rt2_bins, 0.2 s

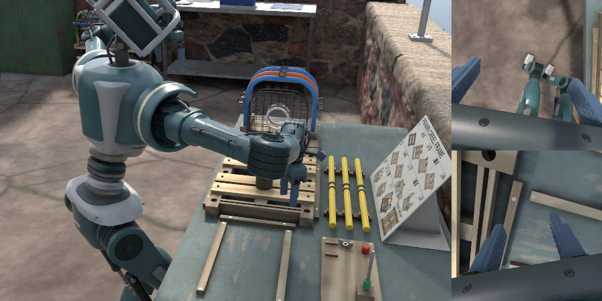R 349 -371 122, 0 0 -100, -34 -94 0, 54. L 401 363 358, 0 -1 -100, 26 -97 1, 110. Base. Camera -523 -1183 826, 56 71 -43, 79 -61 2

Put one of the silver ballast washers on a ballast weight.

0 115 93 122 126 128 128 136 128 128 128 128 128 128 0 128 128 128
